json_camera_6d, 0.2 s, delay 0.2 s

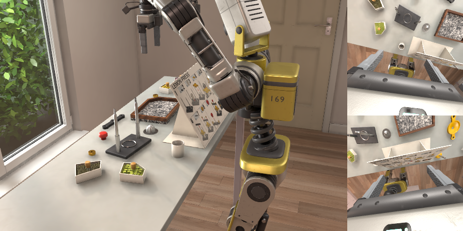R 66 -355 1598, 3 92 40, 34 -38 86, 110. L -83 -255 1383, 3 92 40, 34 -38 86, 110. Base. Camera 1633, -3 -92 -40
{"right": {"position": [0.066, -0.355, 1.598], "rotation": [-0.939, -0.111, 0.326, 0.343, -0.383, 0.858], "gripper": 0.110}, "left": {"position": [-0.083, -0.255, 1.383], "rotation": [-0.940, -0.108, 0.324, 0.340, -0.384, 0.858], "gripper": 0.110}, "base": [0.000, 0.000, 0.000]}

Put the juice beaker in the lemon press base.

{"right": {"position": [0.067, -0.356, 1.595], "rotation": [-0.939, -0.113, 0.325, 0.343, -0.384, 0.857], "gripper": 0.110}, "left": {"position": [-0.082, -0.255, 1.380], "rotation": [-0.940, -0.111, 0.323, 0.340, -0.385, 0.858], "gripper": 0.110}, "base": [0.016, 0.000, -0.032]}
